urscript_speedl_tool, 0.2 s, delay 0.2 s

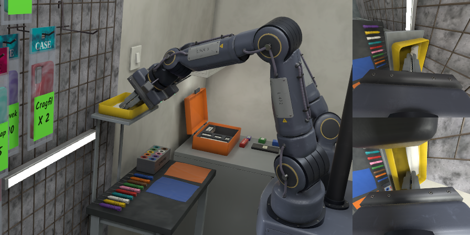R -80 386 1496, -69 71 18, -67 -71 23, 2. L -116 386 1392, -65 70 28, -67 -71 23, 2. Base. Camera 713, 3 28 96, 99 -10 0

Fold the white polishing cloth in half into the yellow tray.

speedl(in_tool([0.002, 0.001, 0.001, 0.00, 0.00, 0.00]), a=5) # right
rq_move(248) # right
speedl(in_tool([0.002, -0.004, -0.003, 0.00, 0.00, 0.00]), a=5) # left
rq_move(248) # left
set_base([0.000, 0.000, 0.00])
